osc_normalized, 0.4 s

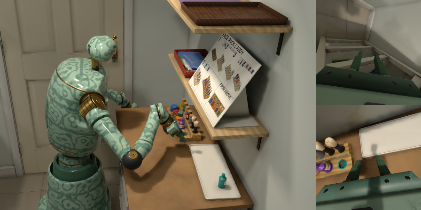R 573 -248 865, 67 -1 -74, -4 -100 -2, 45. L 410 333 622, 57 0 -82, 82 0 57, 35. Base. Camera 154 -1751 1896, 16 86 -48, 99 -16 4

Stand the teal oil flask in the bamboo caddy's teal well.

[0.097, -0.545, 0.002, 0.000, 0.004, -0.218, 0.18, 0.000, 0.000, 0.000, 0.000, 0.000, 0.000, 0.36, 0.000, 0.000, 0.000]
